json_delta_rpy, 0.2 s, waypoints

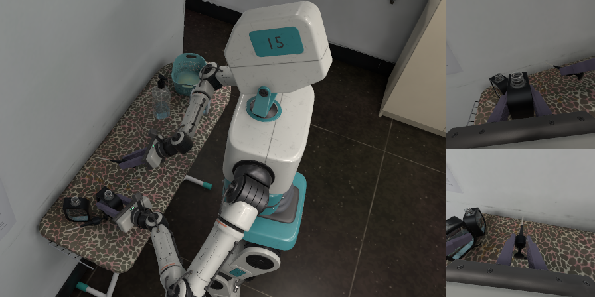R 520 -16 802, 79 14 -60, 5 -99 -16, 29. L 519 158 801, 85 -34 -41, -37 -93 0, 45. Base. Camera 48 920 2207, 8 -62 -78, -96 -25 10

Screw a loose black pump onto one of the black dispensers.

{"right": {"position": {"x": -19.8, "y": -9.2, "z": 39.5}, "rotation": {"roll": 22.7, "pitch": 9.6, "yaw": -4.9}, "grip": 0.00}, "left": {"position": {"x": -0.2, "y": -0.1, "z": 1.0}, "rotation": {"roll": 0.1, "pitch": -0.3, "yaw": 0.9}, "grip": 0.27}}
